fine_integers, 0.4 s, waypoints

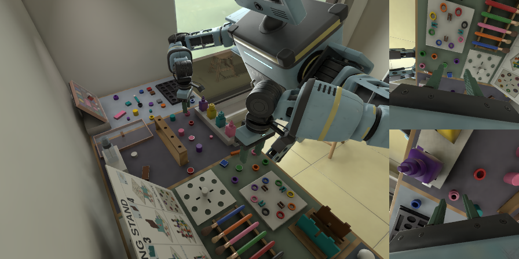R 424 -165 45, 0 0 -100, 64 77 0, 39. L 410 303 172, 0 0 -100, 100 10 0, 48. Base. Camera 728 602 666, -30 -67 -68, -90 43 -3
42444,-16524,4492,-10682,-29517,8,3939,41005,30297,17204,-21124,-23245,22,4812,0,0,0

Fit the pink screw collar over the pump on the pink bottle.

42435,-16422,1556,-10675,-29504,21,3939,41009,30294,17198,-21123,-23245,24,4812,-2,2,0
